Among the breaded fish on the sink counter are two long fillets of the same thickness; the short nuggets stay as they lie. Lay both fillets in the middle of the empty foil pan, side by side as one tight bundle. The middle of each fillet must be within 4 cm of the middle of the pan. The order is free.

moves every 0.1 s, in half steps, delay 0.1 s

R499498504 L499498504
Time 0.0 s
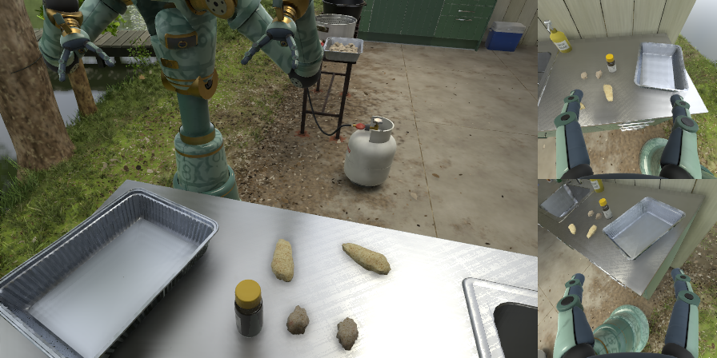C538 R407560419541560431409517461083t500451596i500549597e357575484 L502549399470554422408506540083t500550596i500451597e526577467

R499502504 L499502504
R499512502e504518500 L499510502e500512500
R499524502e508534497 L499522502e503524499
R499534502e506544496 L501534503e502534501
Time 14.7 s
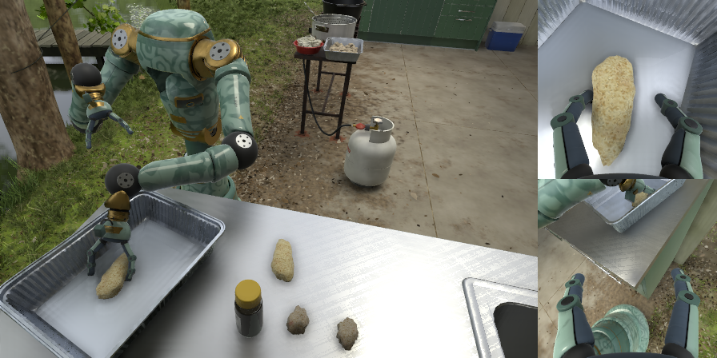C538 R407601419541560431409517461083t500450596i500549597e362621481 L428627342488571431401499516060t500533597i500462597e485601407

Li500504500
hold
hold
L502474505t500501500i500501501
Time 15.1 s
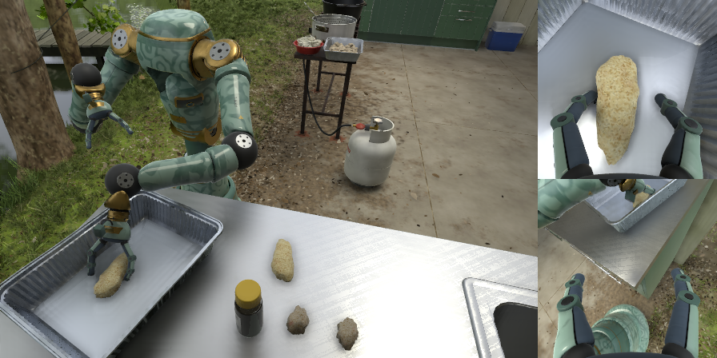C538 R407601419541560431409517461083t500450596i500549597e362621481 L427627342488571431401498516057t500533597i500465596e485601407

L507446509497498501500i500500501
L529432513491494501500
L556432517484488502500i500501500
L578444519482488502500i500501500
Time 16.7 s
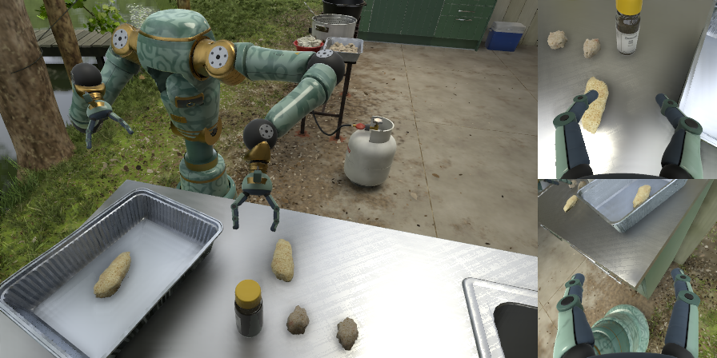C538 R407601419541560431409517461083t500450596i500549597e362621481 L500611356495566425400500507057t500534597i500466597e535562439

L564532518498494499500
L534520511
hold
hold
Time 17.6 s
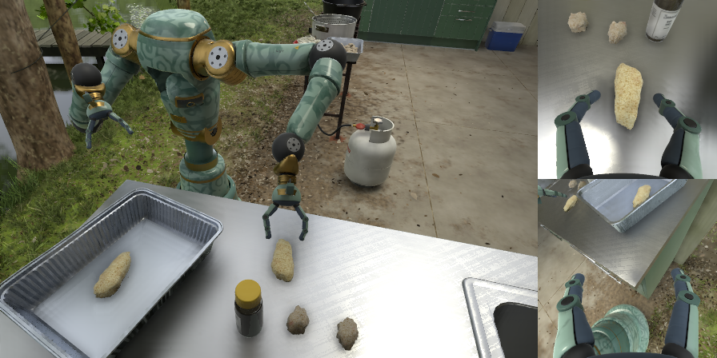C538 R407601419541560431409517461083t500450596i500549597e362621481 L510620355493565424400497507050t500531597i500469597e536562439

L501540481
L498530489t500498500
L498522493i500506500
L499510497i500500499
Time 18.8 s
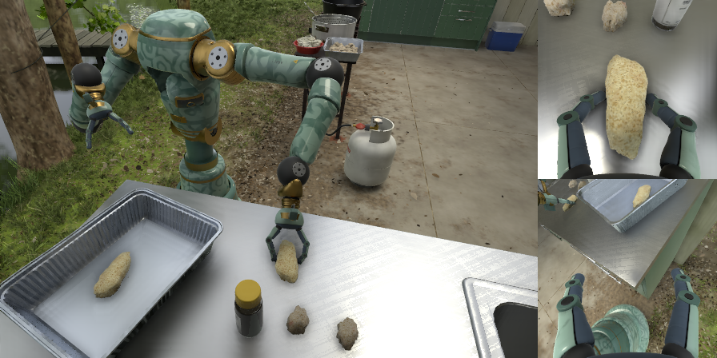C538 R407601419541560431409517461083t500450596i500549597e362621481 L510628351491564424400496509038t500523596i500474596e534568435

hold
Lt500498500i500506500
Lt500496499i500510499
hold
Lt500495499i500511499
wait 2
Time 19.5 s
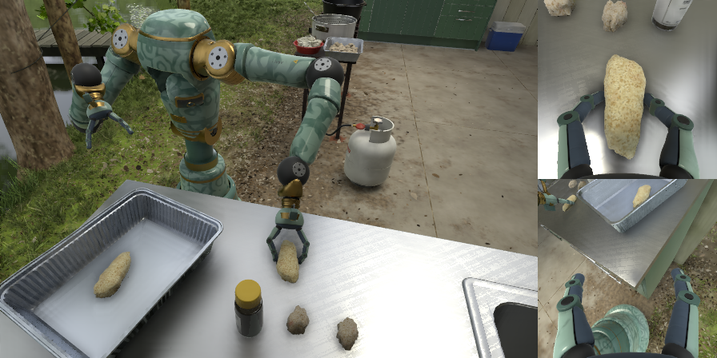C538 R407601419541560431409517461083t500450596i500549597e362621481 L510628351491564424400496509035t500520596i500474596e534568435

L497484503
L495464502
L482442502499496502500i500508499
L463430501497492501500i500507499
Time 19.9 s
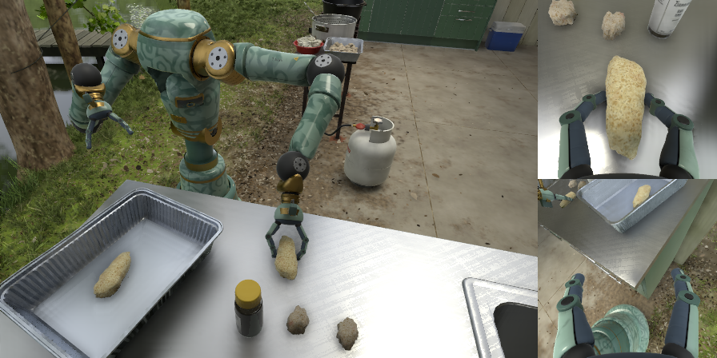C538 R407601419541560431409517461083t500450596i500549597e362621481 L508621351491564424400495507034t500521596i500476597e535566437

L436430499498494499500
L416438496500494500500
L405448496i500508499
L402454499500500500500t500494499
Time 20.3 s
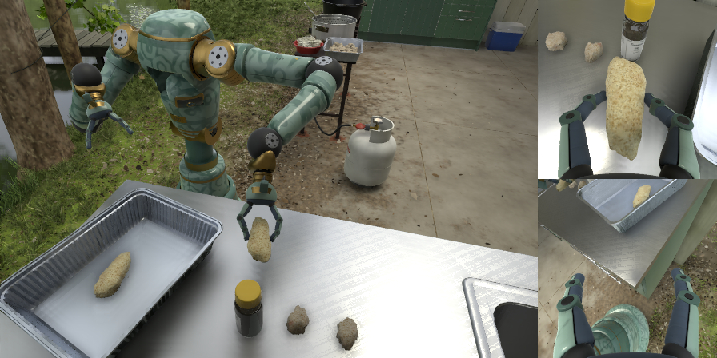C538 R407601419541560431409517461083t500450596i500549597e362621481 L492608350494564423400495503034t500521596i500476597e533571432

L398464497500504500500i500509499
L397474495502508501500
L397490488502510501500
L398506482503510499500e424548441
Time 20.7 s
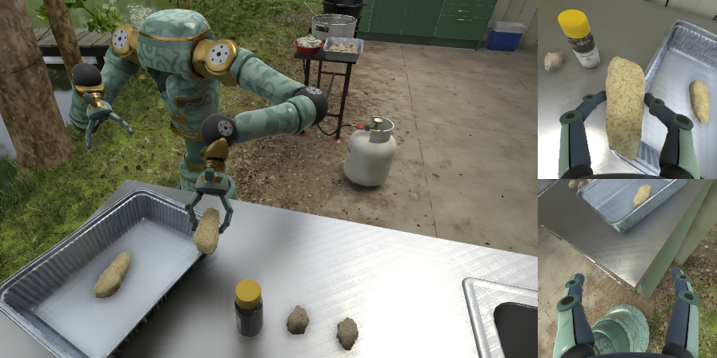C538 R407601419541560431409517461083t500450596i500549597e362621481 L469603348490565425401494508034t500521596i500476597e521585420

L404528478503512499500e421540448
L413542475503514499500e427540461
L431552480504512500500t500495499i500507499
L450550485502510501500t500496499i500506499
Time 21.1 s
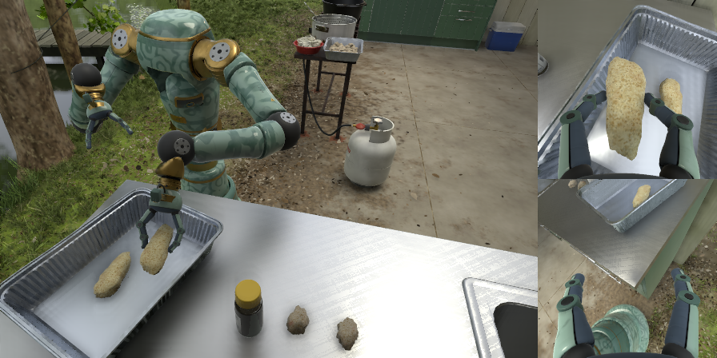C538 R407601419541560431409517461083t500450596i500549597e362621481 L450611342484567428402495517034t500521597i500476597e506593411

L472532494500506500500
hold
hold
hold
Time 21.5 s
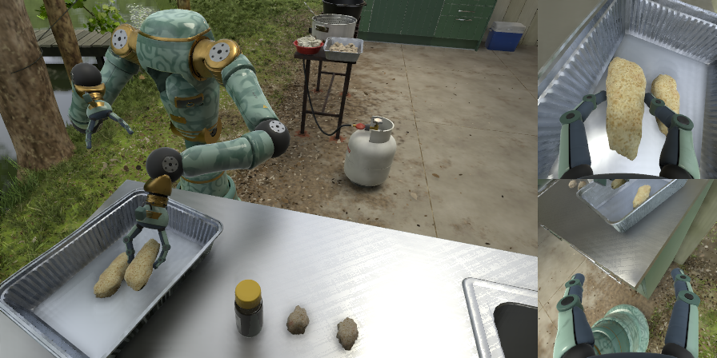C538 R407601419541560431409517461083t500450596i500549597e362621481 L446616341482567428402495520034t500521596i500476597e503595411

L493524502500502500500
L485550501
L487548501500502500500
L493532502t500496499i500505499
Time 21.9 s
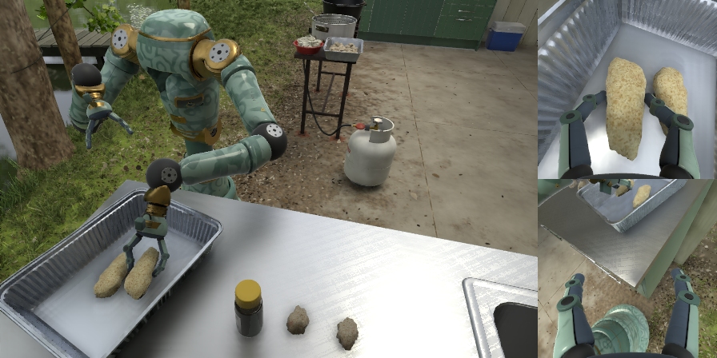C538 R407601419541560431409517461083t500450596i500549597e362621481 L444624341481568429402495521034t500521596i500476597e502598411

L499516504t500499500i500502500
L500504504t500501500i500499500
Lt500503500i500497500
hold
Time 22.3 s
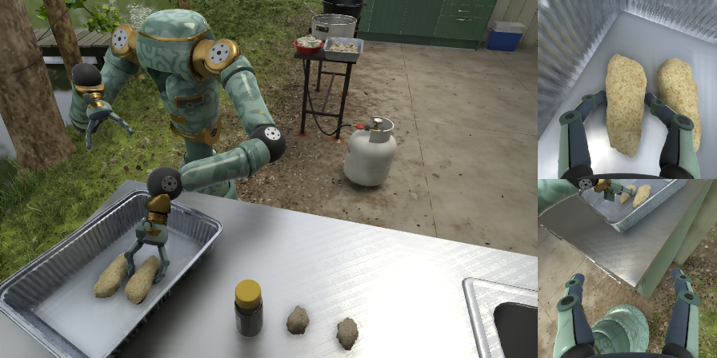C538 R407601419541560431409517461083t500450596i500549597e362621481 L444626341481568429402494521037t500523597i500474597e501599412

hold
L499496502500498500500t500503500i500501500
L499494502502492507500t500502500
L500492500505486515500
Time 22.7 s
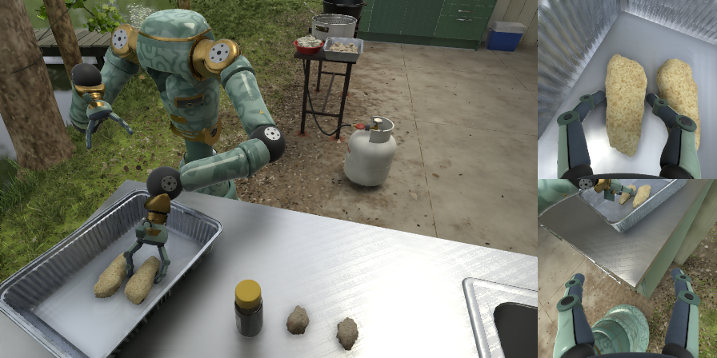C538 R407601419541560431409517461083t500450596i500549597e362621481 L444626341481568429402494520041t500525597i500473597e501599411

L500492500505482519500
L500492500506478524500
L500492500506478524500
L499492497506478524500
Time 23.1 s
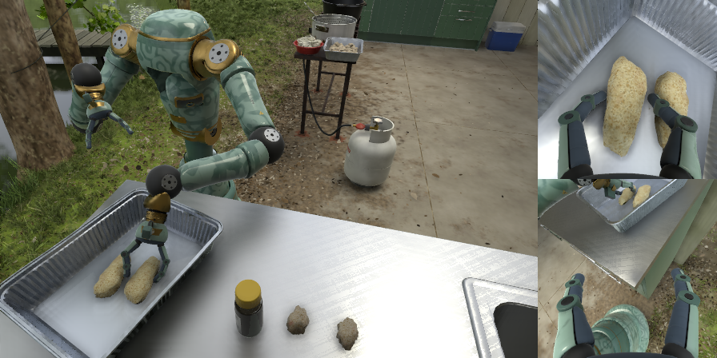C538 R407601419541560431409517461083t500450596i500549597e362621481 L444625340481568429403477505041t500526596i500474597e500600412

L499490497506478524500
L498492499507478522500
L493494502504484517500
L488496504503490510500
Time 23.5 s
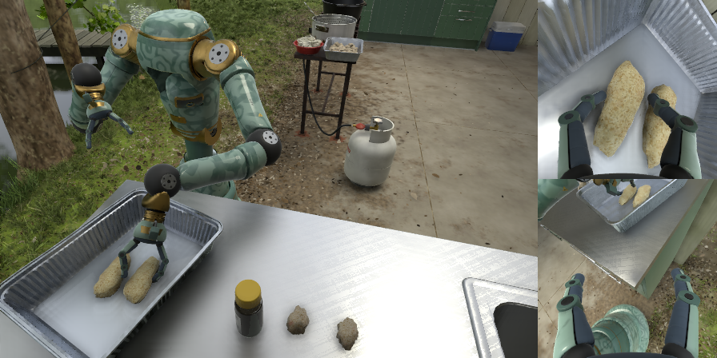C538 R407601419541560431409517461083t500450596i500549597e362621481 L444624339481568429408462488041t500526596i500474597e499602412

L483496506500496504500
L480498507
L486498508
hold
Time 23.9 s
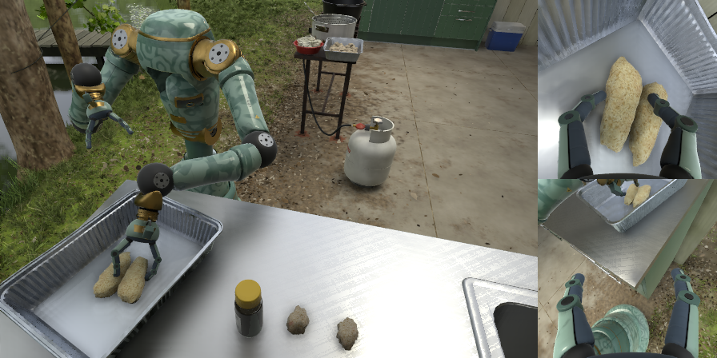C538 R407601419541560431409517461083t500450596i500549597e362621481 L440623340481568429410459485041t500526596i500474597e496603411

hold
hold
L501480503497508490500
L504458501495516481500t500506500i500494500
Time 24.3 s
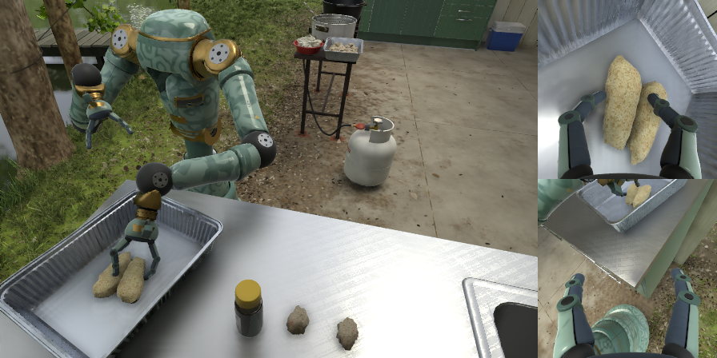C538 R407601419541560431409517461083t500450596i500549597e362621481 L440622340481568429409461488041t500526596i500474597e496602411

L504442506494522476500t500517500i500482500
L502434511493526474500t500523500i500477500
L504426519491526473500
L503422525493526474500t500509499
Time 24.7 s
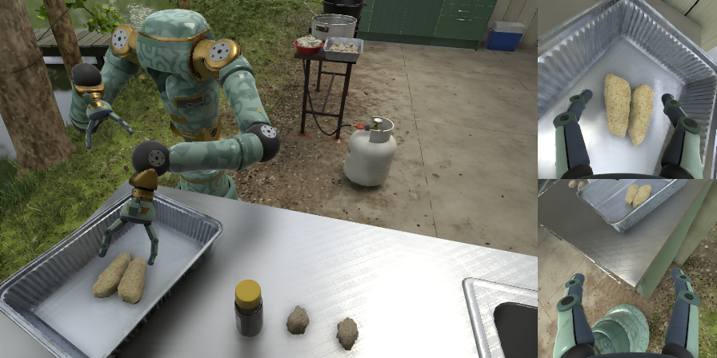C538 R407601419541560431409517461083t500450596i500549597e362621481 L441608342481568429402480507083t500548597i500453597e499595408

L506428530494522476500
L505442532493518478500
L502466522496510488500
L501488509499504497500
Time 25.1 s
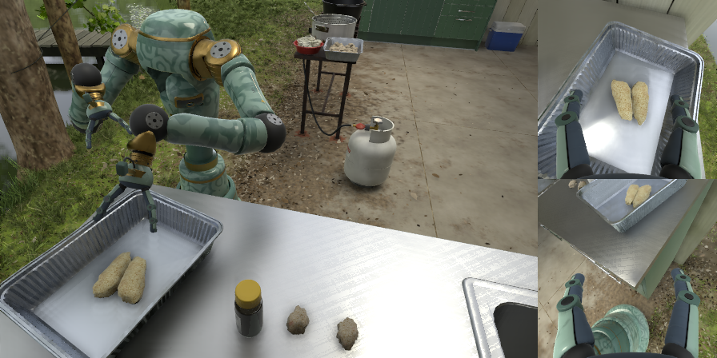C538 R407601419541560431409517461083t500450596i500549597e362621481 L442596347481567429402494520083t500550596i500450597e501590408

hold
hold
L505520510509502493500t500496500i500506500
L509542516520504488500t500489500i500511500
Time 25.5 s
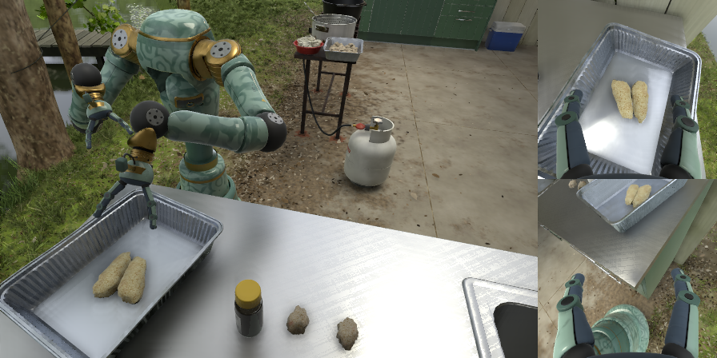C538 R407601419541560431409517461083t500450596i500549597e362621481 L442598348482570431402496522083t500549596i500452597e501589408

L512554520525506486500t500494502i500508502
L512560520526508482500t500499500i500502500
L509562516529508481500t500499499i500503499
L507560516528508483500i500501499
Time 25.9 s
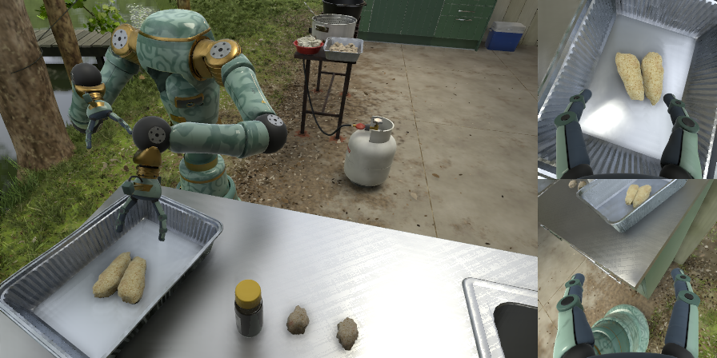C538 R407601419541560431409517461083t500450596i500549597e362621481 L445611351489584447404504527072t500543597i500459598e501591408

L506556513520506488500t500497499i500502499
L503552510509502493500t500499500i500502500
L502542507504500495500t500494501i500510501
L500530504t500499500i500502500
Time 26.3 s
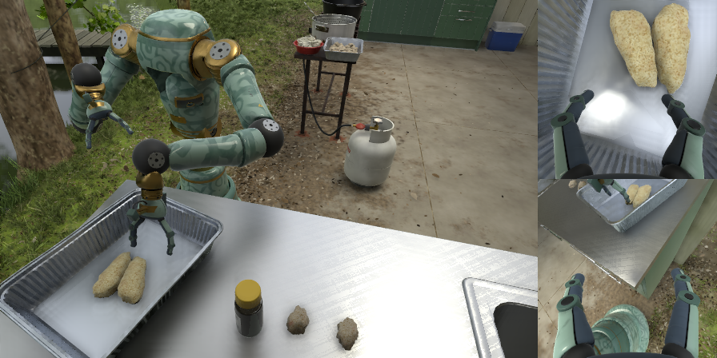C538 R407601419541560431409517461083t500450596i500549597e362621481 L446623353493590456405507530065t500539597i500463597e500594409

L501516503500500500500t500494501i500509501
Lt500501499i500496499
hold
hold
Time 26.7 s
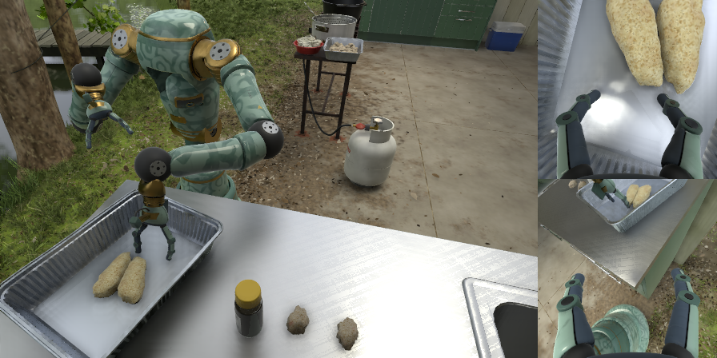C538 R407601419541560431409517461083t500450596i500549597e362621481 L446625353493590456405507530061t500537596i500465597e500595409

Lt500501500
hold
L496498500
L491498496
L487498495
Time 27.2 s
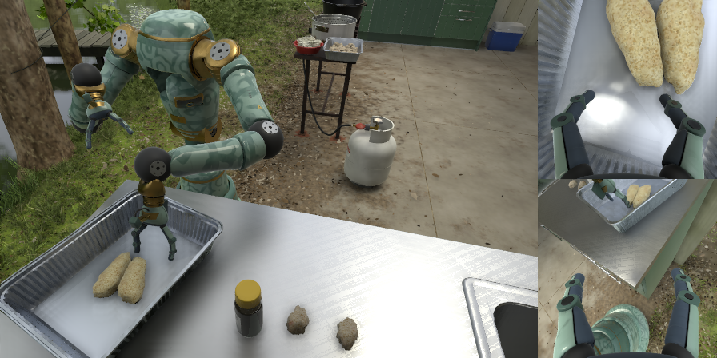C538 R407601419541560431409517461083t500450596i500549597e362621481 L445625353493590456405507530064t500538596i500463597e499595409

L485498499
L484498502
L483498504
L486498503
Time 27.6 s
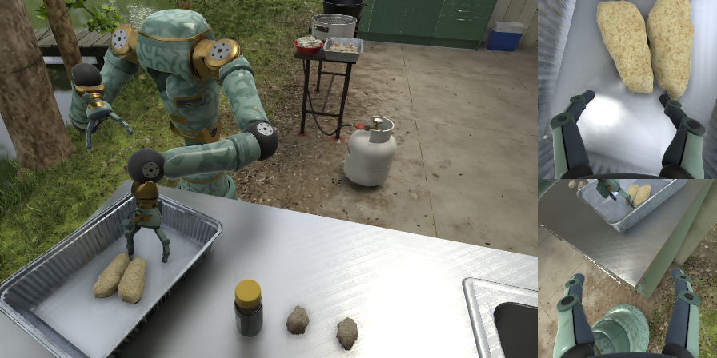C538 R407601419541560431409517461083t500450596i500549597e362621481 L442625352493590456405507530064t500538596i500463597e496595408

hold
L499498504
hold
hold
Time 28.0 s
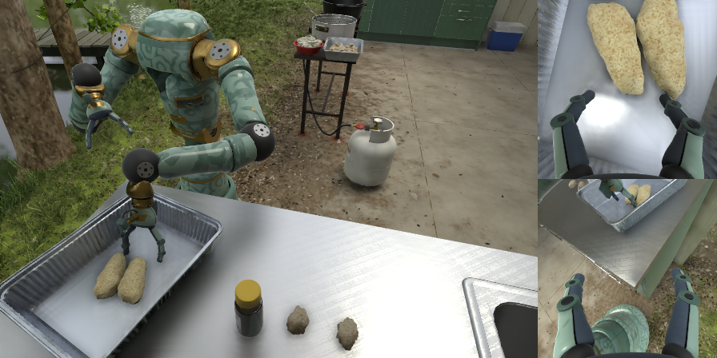C538 R407601419541560431409517461083t500450596i500549597e362621481 L441625352493590456405507530064t500538596i500463597e495595407

L506464502489498506500t500509500i500489500
L510428502480496512500t500511500i500488500
L506406500477496515500
L500396496475494514500
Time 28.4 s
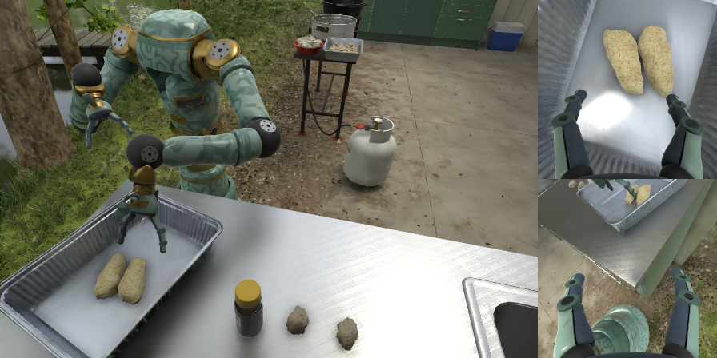C538 R407601419541560431409517461083t500450596i500549597e362621481 L442612352488583446404503527083t500548596i500451597e499592408

L495404492479494511500
L492422488481496510500
L494454493
hold
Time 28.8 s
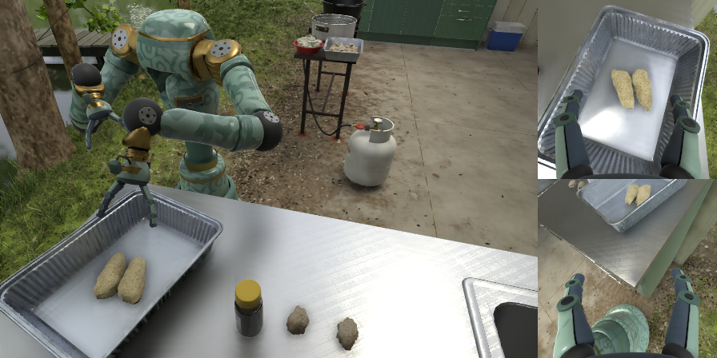C538 R407601419541560431409517461083t500450596i500549597e362621481 L441597349484574435403500524083t500549596i500450597e499588406

L499496502
hold
hold
hold
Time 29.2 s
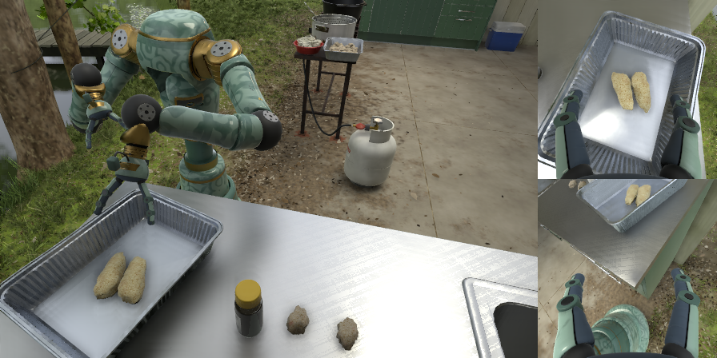C538 R407601419541560431409517461083t500450596i500549597e362621481 L440596349484575435403500524083t500549596i500451597e498587406

hold
hold
hold
hold
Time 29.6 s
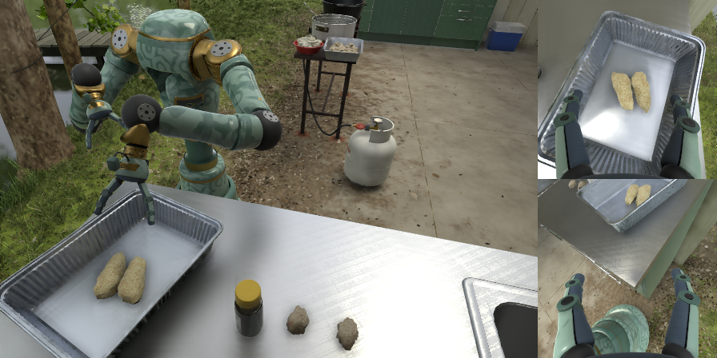C538 R407601419541560431409517461083t500450596i500549597e362621481 L440596349484575435403500524083t500549596i500451597e498587406

done
